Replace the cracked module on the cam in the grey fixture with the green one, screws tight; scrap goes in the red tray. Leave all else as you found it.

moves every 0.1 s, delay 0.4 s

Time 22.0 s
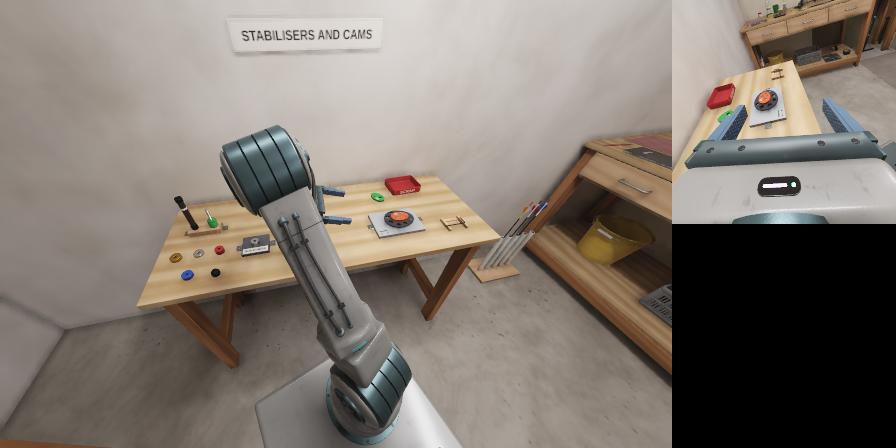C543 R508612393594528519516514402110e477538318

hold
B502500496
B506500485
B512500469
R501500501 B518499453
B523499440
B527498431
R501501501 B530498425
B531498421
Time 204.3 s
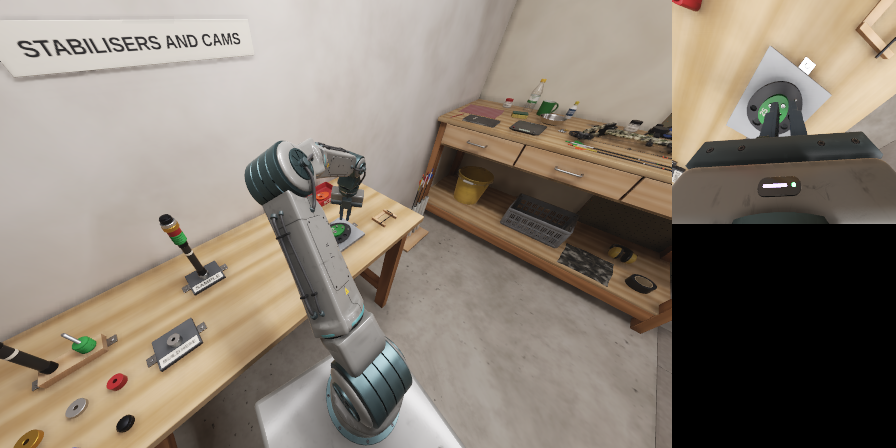C543 R510642415493599507599508486013e476552337

R561499517506523517500
R554506516505521516500
R543517514504517513500e537522521
R526525510502511509500
R510527506
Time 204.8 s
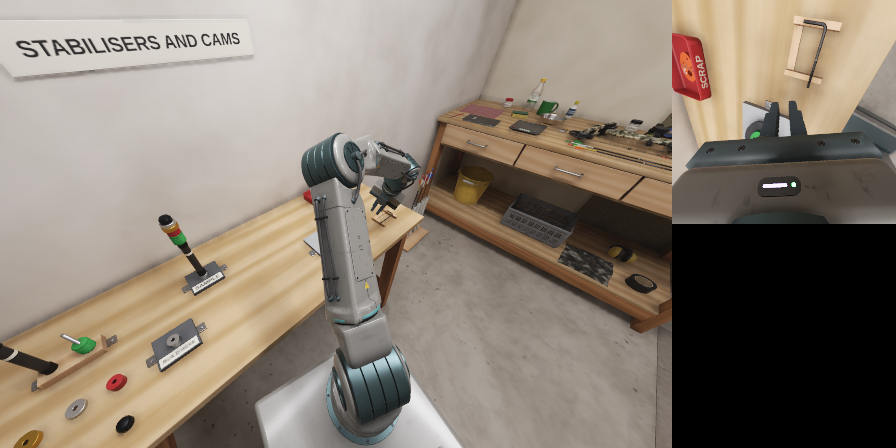C543 R544641425473592528576539447013e504553350

R501520502
R499511500
R500502500
R500500500
hold
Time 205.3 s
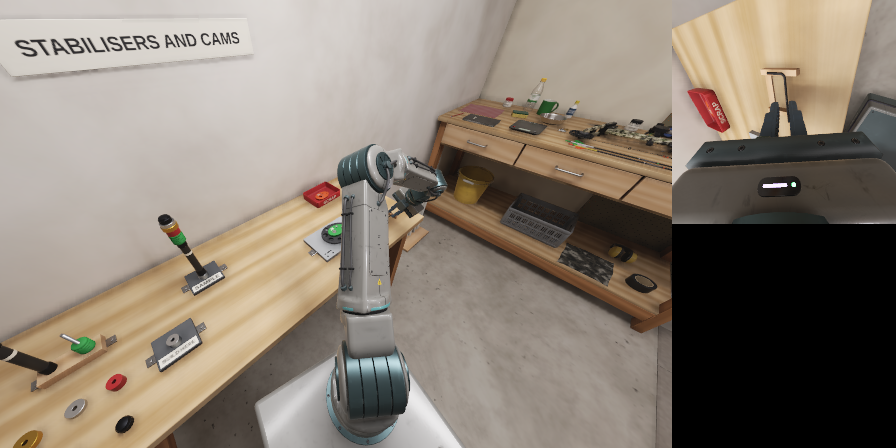C543 R556652429465587536560550437013e515562358

R499501500
R495507502
R491514503
R490517505
R494514505
R497508503
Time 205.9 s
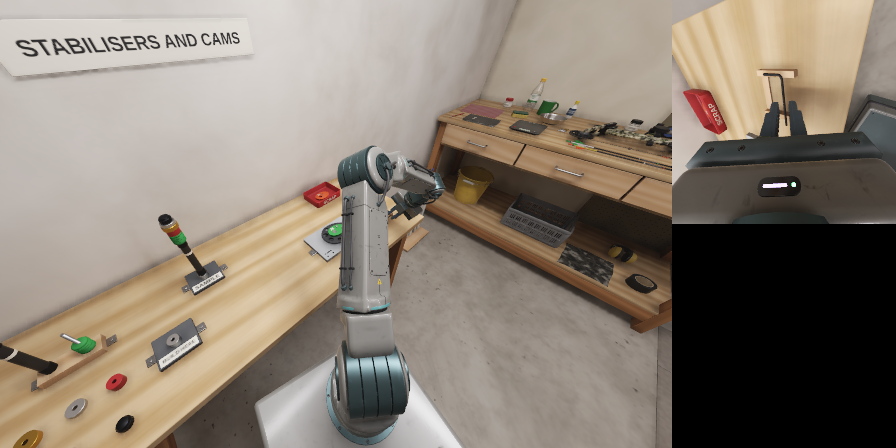C543 R556653430466587536560550437013e515562358

R499503501
hold
hold
R500500500500500500487
hold
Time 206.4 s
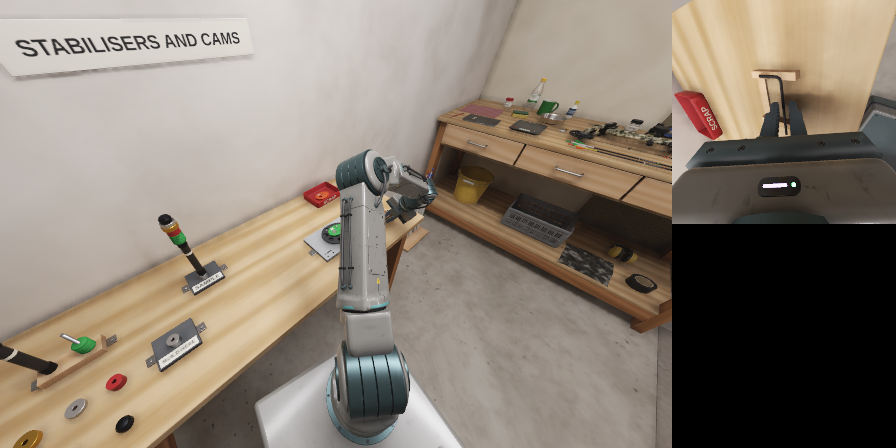C543 R553659431466587536560550437013e514565360

hold
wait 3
R499491500500498500500
R498476499501495499500
R491466498504482497500
R482468497509464493500e498488492
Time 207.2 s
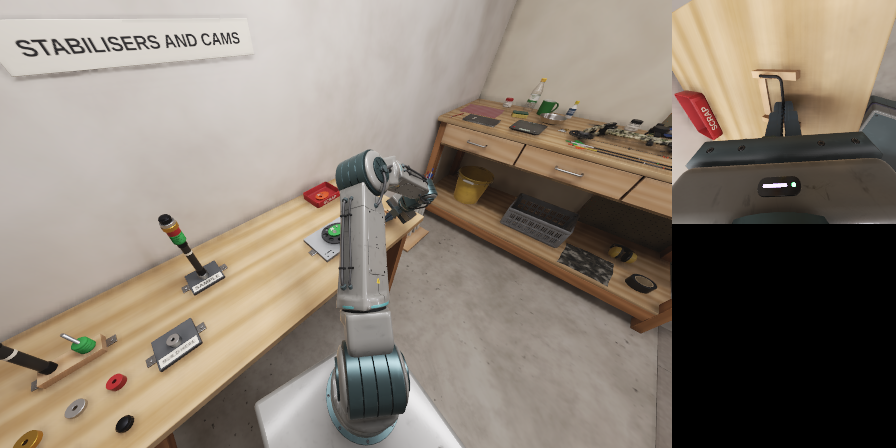C543 R553659431466587536560550437003e514565360

R474477496513450491500
R471485496516444491500
R472489495518444493500
R472492496520444496500
R471492496522444499500
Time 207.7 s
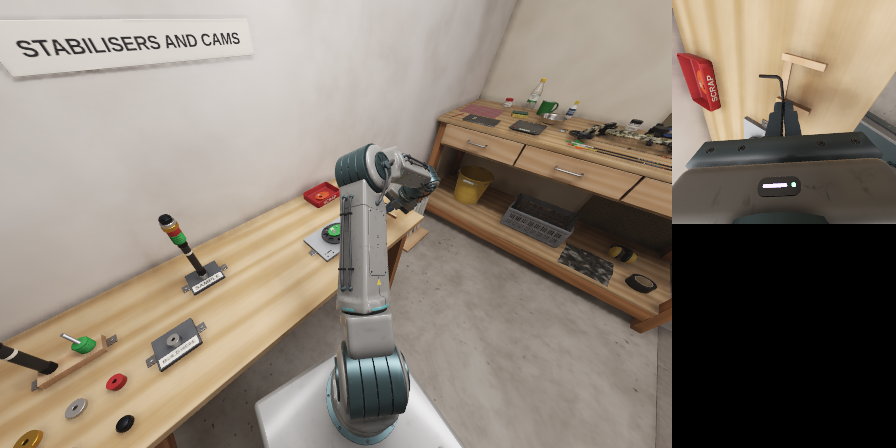C543 R548647431460587530580549466003e514561357

R472493495523445501500e506503502
R472493495525446503500
R471493496527447505500
R472492496528448508500
R473492495529449510500
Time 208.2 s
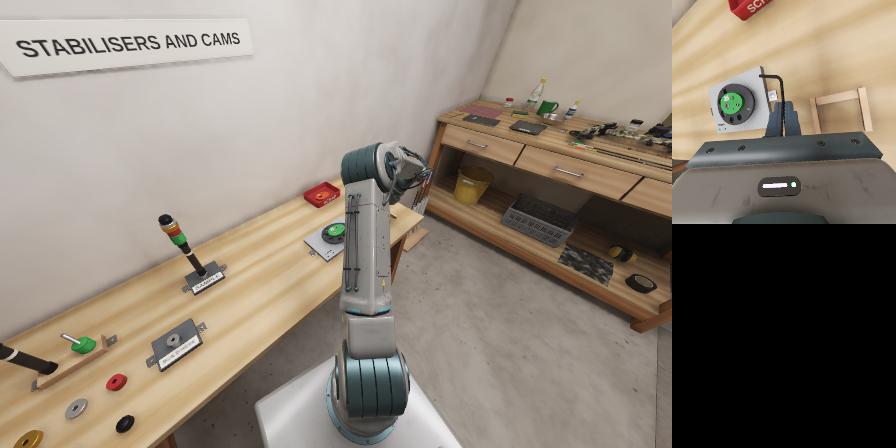C543 R532642428445583509563534570003e517559356

R472492496531451512500
R472492496533452514500
R472492496534454516500
R473492496535455519500e506510506
R473493496536457521500
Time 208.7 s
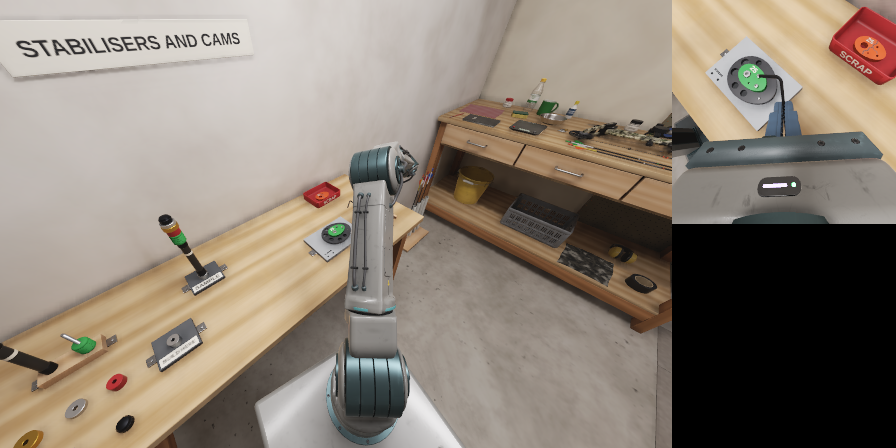C543 R517639426433574491477491597003e521561357

R472494496537459523500
R474496496536463523500
R477499497534467522500
R482505497526476518500
R489514499516486512500
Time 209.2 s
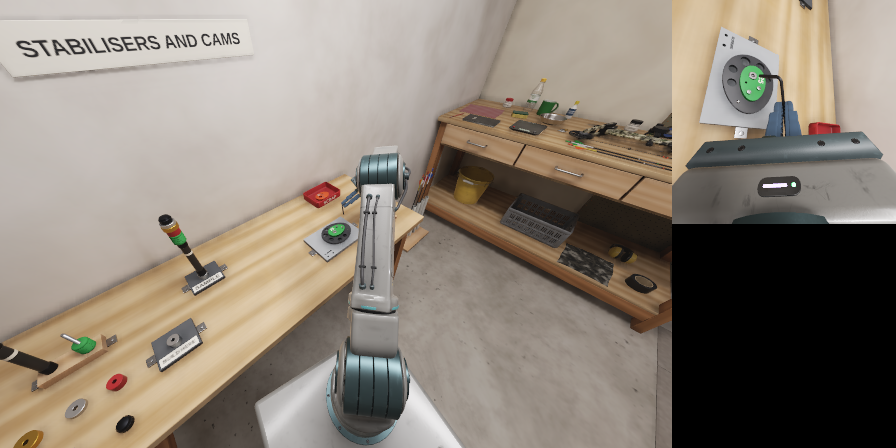C543 R503635423424560475435431533003e525566360

R495516499507494506500
R499510500503498502500
hold
hold
hold
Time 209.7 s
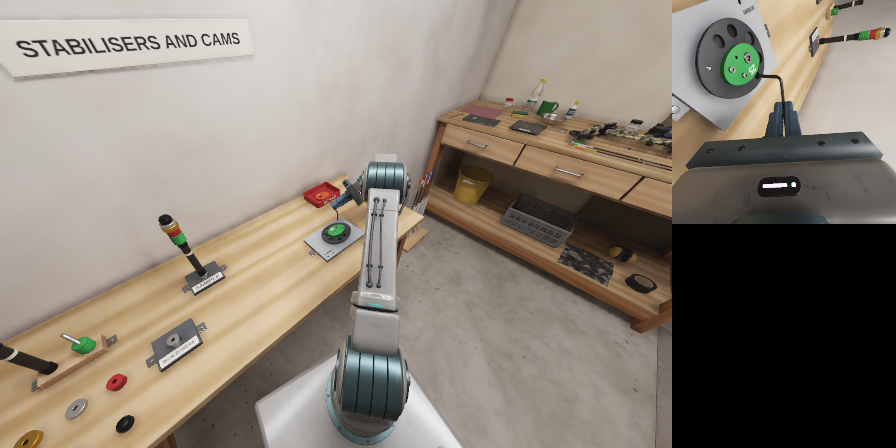C543 R495638422420550467454413482003e527571363

R499508499500500499500
R499514497501499499500
R498513497
R498506499500500500500
R498502500500502500500
R499502501500505500500
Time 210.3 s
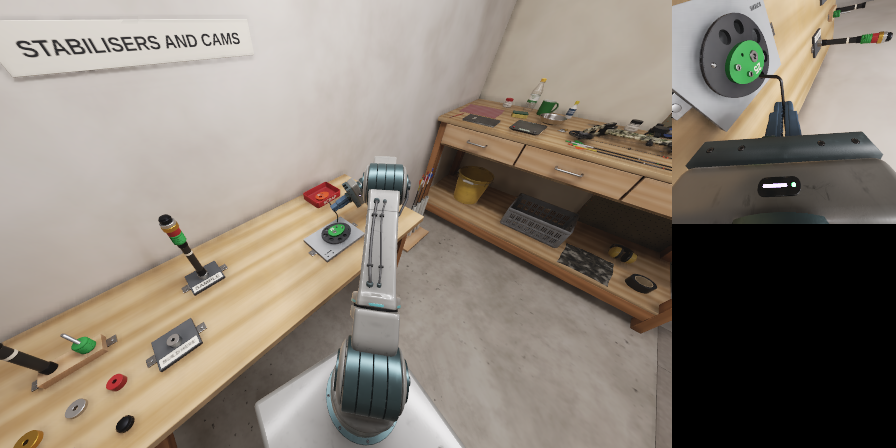C543 R495641422420550467454413480003e527573363

R502501501500509500500
R504502502500513500500
R506502502500515500500
R507502502500516500500
R507502502500516499500
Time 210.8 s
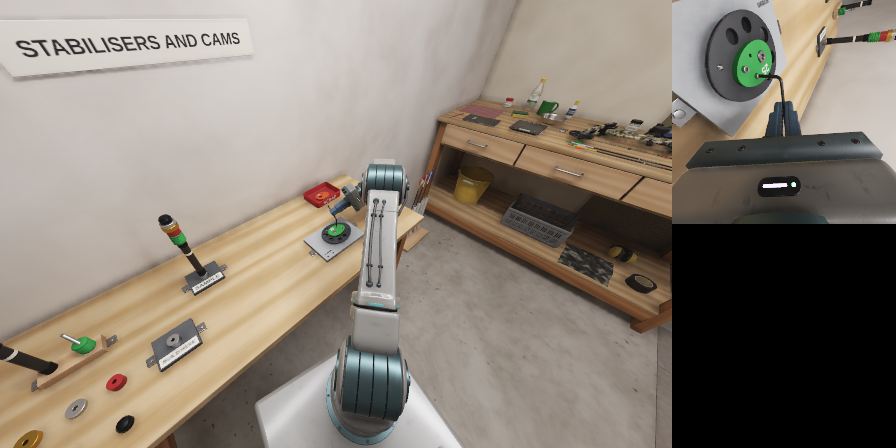C543 R494645422419550470453414482003e527571363

R507502502500515499500
R504502501501509499500
hold
hold
R503502501500507499500
